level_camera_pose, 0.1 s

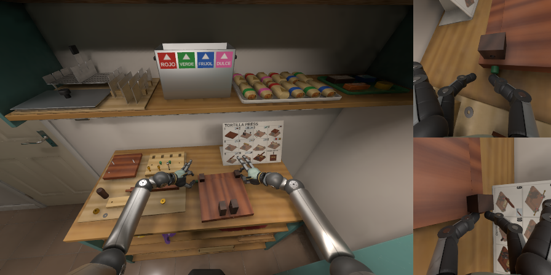R 217 731 495, -46 65 61, -10 -72 69, 8, tips 0 -14 145, 23 102 129, 0 12 146, -23 102 129. L -88 752 477, 58 67 46, 23 41 -88, 22, tips 0 21 145, 23 -102 129, 0 -19 147, -23 -98 133. Base. Head 0 41. Camera 797, 0 66 75, 100 0 0
R554683374454565561490428569008t500500500i500500500m500500500r500500500 L478688369558567546523541412022t500500500i500500500m500500500r500500500 B500500500 E500500

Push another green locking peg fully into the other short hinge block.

R555682374453564561490428569009t500499500 L477686369559566547524541412032t500508502m500497499r500497497
